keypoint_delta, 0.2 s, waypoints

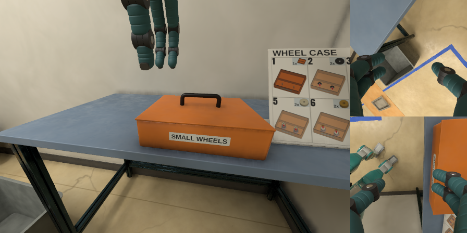R -24 -10 204, 0 100 0, 19 0 98, 71, tips 0 -45 146, 12 43 147, -12 43 147. L -280 7 171, -20 92 33, 47 39 -79, 69, tips 0 44 145, 12 -43 147, -12 -43 146. Base. Head -30 22. Camera 218, 0 37 93, 100 0 0

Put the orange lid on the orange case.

R501500501498500496500501505t500500499i500500499m500500500 L501500501501502496497498504t500500500i500500500m500500500 B500500500 E500501
